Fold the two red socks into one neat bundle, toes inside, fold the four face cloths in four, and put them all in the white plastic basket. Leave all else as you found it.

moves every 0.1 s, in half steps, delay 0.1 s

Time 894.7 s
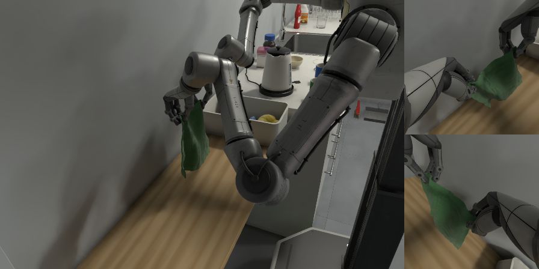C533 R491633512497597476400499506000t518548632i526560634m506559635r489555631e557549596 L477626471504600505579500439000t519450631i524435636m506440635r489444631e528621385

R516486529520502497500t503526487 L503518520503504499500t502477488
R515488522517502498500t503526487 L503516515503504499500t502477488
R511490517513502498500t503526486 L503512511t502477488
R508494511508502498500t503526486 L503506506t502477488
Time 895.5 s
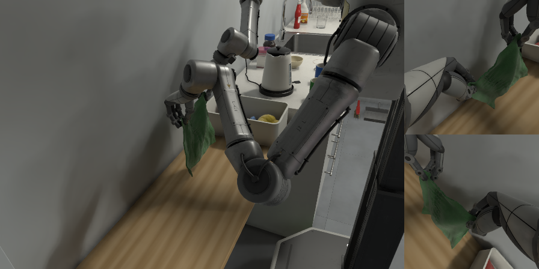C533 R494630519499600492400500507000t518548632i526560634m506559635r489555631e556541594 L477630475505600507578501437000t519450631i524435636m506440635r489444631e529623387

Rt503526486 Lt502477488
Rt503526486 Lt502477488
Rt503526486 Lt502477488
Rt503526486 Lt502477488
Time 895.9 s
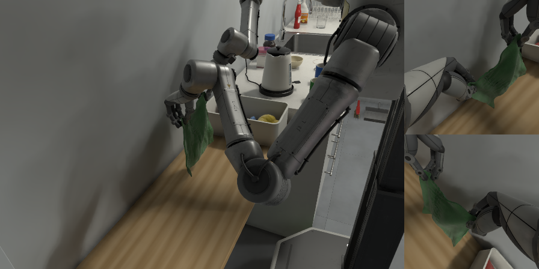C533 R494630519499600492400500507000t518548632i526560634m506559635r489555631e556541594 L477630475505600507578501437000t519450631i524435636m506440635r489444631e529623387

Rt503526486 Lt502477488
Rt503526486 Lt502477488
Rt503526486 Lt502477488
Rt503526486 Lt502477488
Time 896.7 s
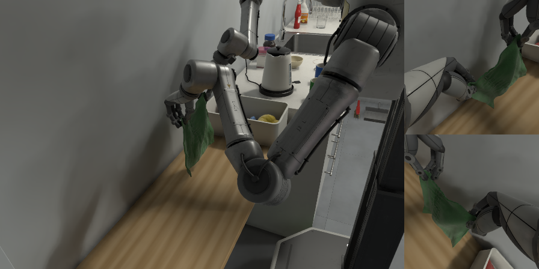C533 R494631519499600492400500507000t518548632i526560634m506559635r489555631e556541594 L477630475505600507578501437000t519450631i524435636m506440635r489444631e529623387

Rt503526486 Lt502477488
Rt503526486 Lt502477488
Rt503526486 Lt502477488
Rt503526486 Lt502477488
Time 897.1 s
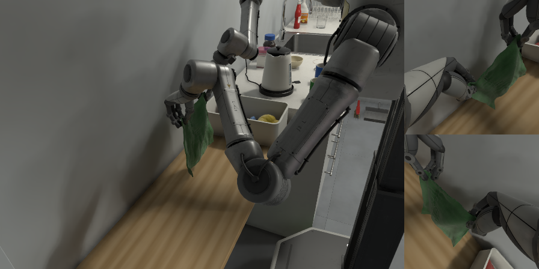C533 R494631519499600492400500507000t518548632i526560634m506559635r489555631e556541594 L477630475505600507578501437000t519450631i524435636m506440635r489444631e529623387

Rt503526486 Lt502477488
Rt503526486 Lt502477488
Rt503526486 Lt502477488
Rt503526486 Lt502477488
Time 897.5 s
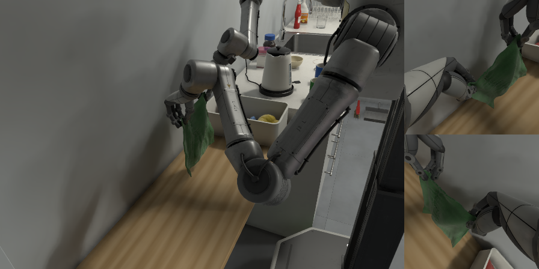C533 R494631519499600492400500507000t518548632i526560634m506559635r489555631e556541594 L477630475505600507578501437000t519450631i524435636m506440635r489444631e529623387

Rt503526486 Lt502477488
Rt503526486 Lt502477488
Rt503526486 Lt502477488
Rt503526486 Lt502477488
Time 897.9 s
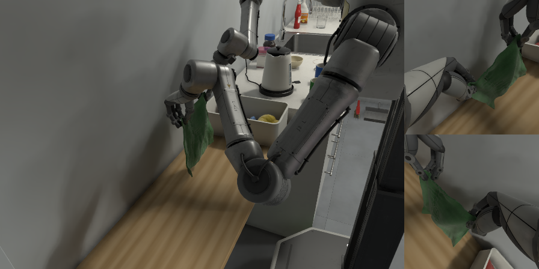C533 R494631519499600492400500507000t518548632i526560634m506559635r489555631e556541594 L477630475505600507578501437000t519450631i524435636m506440635r489444631e529623387

Rt503526486 Lt502477488
R501500503t503526486 L502500501t502477488
R498504504t503526486 L497506501t502477488
R496510507t503526486e496504495 L492512502t502477488
R493516508t503526486 L490516501499502497500t502477488
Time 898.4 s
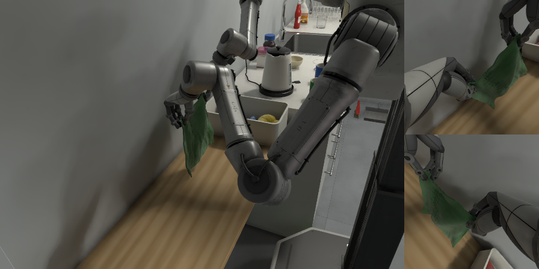C533 R493632519499600492400500507000t518548632i526560634m506559635r489555631e555542594 L476632476505600507578500437000t519450631i524435636m506440635r489444631e530623387

R492520510500502500500t503526486 L488520500t502477488
R495526509t503526486 L488526500500500500500t502477488
R498524508t503526486 L493526501t502477488
R500524504t503526486 L497526501t502477488
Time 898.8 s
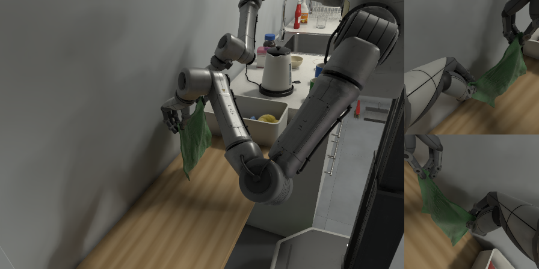C533 R492637521500600492400500508000t518548632i526560634m506559635r489555631e555546594 L473637476506600507577499436000t519450631i524435636m506440635r489444631e531623387

R504526502t503526486 L503526499t502477488
R507528499t503526486 L508526498t502477488
R513526498t503526486 L514528496t502477488
R519528494t503526486e497524496 L518526496t502477488
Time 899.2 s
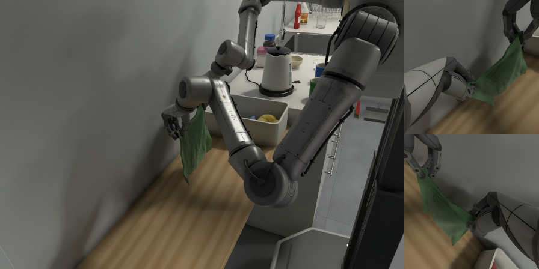C533 R492643521499600492400500508000t518548632i526560634m506559635r489555631e555551594 L474643475506600507577500436000t519450631i524435636m506440635r489444631e535625386

R520528493t503526486 L519526494t502477488
R522526494t503526486 L520524493t502477488
R522524494t503526486 L522524494t502477488
R522524494t503526486 L522524494t502477488
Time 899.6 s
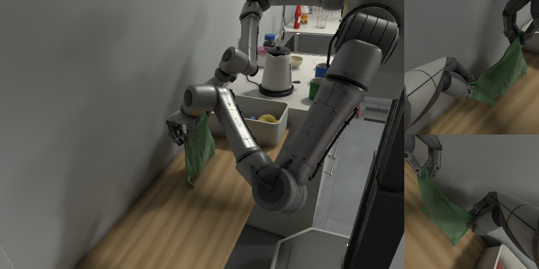C533 R496649519499600492400500508000t518548632i526560634m506559635r489555631e555556593 L477649474506600507577500436000t519450631i524435636m506440635r489444631e539628384

R520522493t503526486 L522524494t502477488
R523522492t503526486 L523522492t502477488
R523520492t503526486 L523520492t502477488
R524520493t503526486e501518498 L525520491t502477488
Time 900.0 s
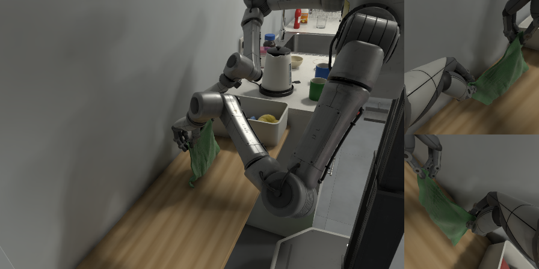C533 R500653518499600492400500508000t518548632i526560634m506559635r489555631e555561593 L481653472506600507577500437000t519450631i524435636m506440635r489444631e543630383

R524520493t503526486e500520496 L525520491t502477488
R527520492t503526486e500520496 L525520491t502477488
R528520490t503526486 L525520491t502477488
R525520491t503526486 L525520491t502477488
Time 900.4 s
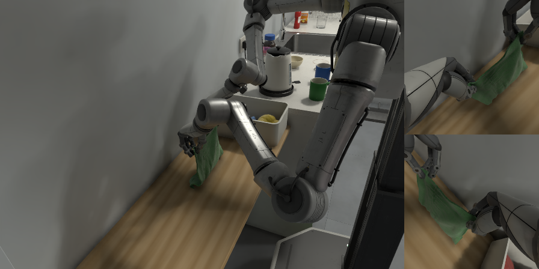C533 R505658516499600492400500508000t518548632i526560634m506559635r489555631e556566593 L486658470506600507577500436000t519450631i524435636m506440635r489444631e550632380

R525520491t503526486 L525520491t502477488
R525520491t503526486 L524520493t502477488
R525520491t503526486 L524520493t502477488
R524520493t503526486 L525520491t502477488
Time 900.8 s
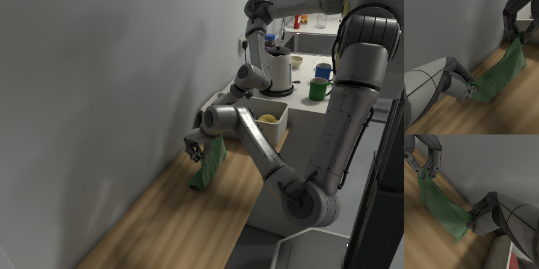C533 R510663514499600492400500508000t518548632i526560634m506559635r489555631e557572592 L491663468506600507577500436000t519450631i524435636m506440635r489444631e556633378

R524520493t503526486e503522495 L525520491t502477488
R524520493t503526486e501518494 L524520493t502477488
R525522491t503526486e503522495 L524520493t502477488
R524520490t503526486e503522495 L524520493t502477488
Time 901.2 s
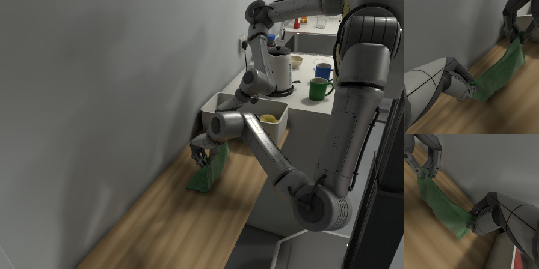C533 R514667512499600492400500508000t518548632i526560634m506559635r489555631e557575591 L495667466506600507577500436000t519450631i524435636m506440635r489444631e560634376

R523520492t503526486e505522496 L524518493t502477488
R522518494t503526486e505520496 L523516492t502477488
R519514494t503526486e504516497 L519514494t502477488
R516510495t503526486e503512499 L516512495t502477488
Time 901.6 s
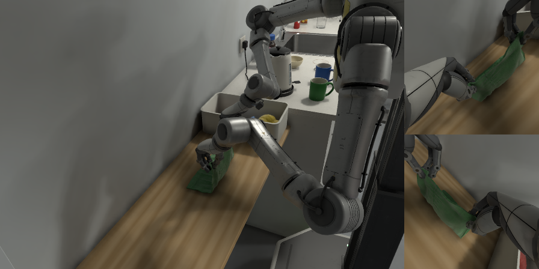C533 R519671510499600492400500508000t518548632i526560634m506559635r489555631e558580590 L500671464506600507577500437000t519450631i524435636m506440635r489444631e567635374

R511508497t503526486e503510499 L511506497t502477488
Rt503526486e500502500 L505502498t502477488
Rt503526486 Lt502477488
Rt503526486 Lt502477488
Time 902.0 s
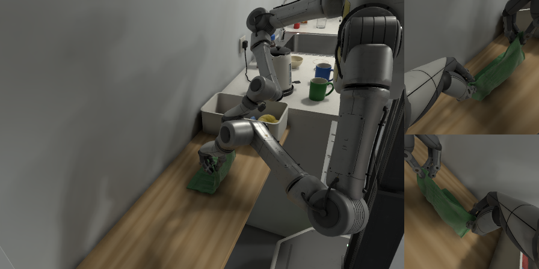C533 R520673510499600492400500508000t518548632i526560634m506559635r489555631e558582590 L501673464506600507577500436000t519450631i524435636m506440635r489444631e568635374

Rt503526486 Lt502477488
Rt503526486 Lt502477488
Rt503526486 Lt502477488
Rt503526486 L502498501t502477488
R501502503t503526486 L498502504t502477488
R498506504t503526486 L494506506t502477488
R497510505t503526486 L492510507500502500500t502477488
R496512507t503526486 L489512508t502477488
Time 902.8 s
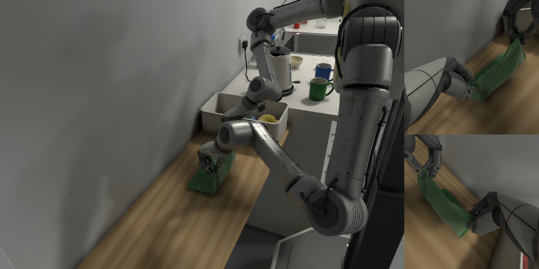C533 R519674510499600492400500508000t518548632i526560634m506559635r489555631e559582590 L500674465506600507577500436000t519450631i524435636m506440635r489444631e567636375

R493514508t503526486 L486514508t502477488
R493516508500502500500t503526486 L485514510t502477488
R493516508t503526486 L485514510t502477488
R492516510t503526486 L485514510t502477488
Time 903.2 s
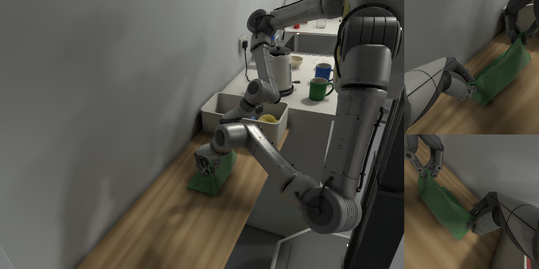C533 R517677512500600492400500509000t518548632i526560634m506559635r489555631e559584590 L497677466506600507577500436000t519450631i524435636m506440635r489444631e565636377

R492514510t503526486 L484514512499502502500t502477488
R491514509499502502500t503526486e501504498 L484516512t502477488
R491516509t503526486 L484516512t502477488
R490516510t503526486 L485514510t502477488
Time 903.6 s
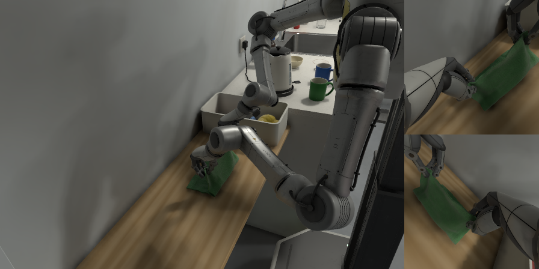C533 R515680513499600491400500509000t518548632i526560634m506559635r489555631e560586590 L493680468506600506576500435000t519450631i524435636m506440635r489444631e563637379

R490514510t503526486 L485514510502502501500t502477488
R487514511t503526486 L485514510t502477488
R488514509500502500500t503526486 L485514510t502477488
R488514509t503526486 L484514512t502477488
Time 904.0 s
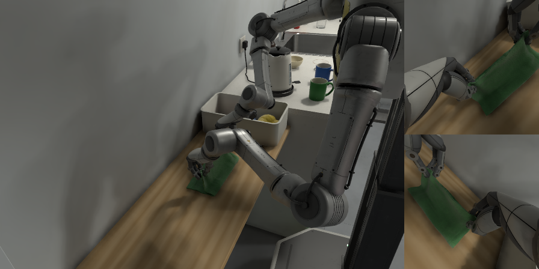C533 R512684516499600491400500510000t518548632i526560634m506559635r489555631e561588589 L489684471506600507575500434000t519450631i524435636m506440635r489444631e560637383

R487514511t503526486 L484514512t502477488
R487516511t503526486 L485516510500502500500t502477488
R488516509500502500500t503526486 L485514510t502477488
R490516510t503526486e496506491 L485516510t502477488
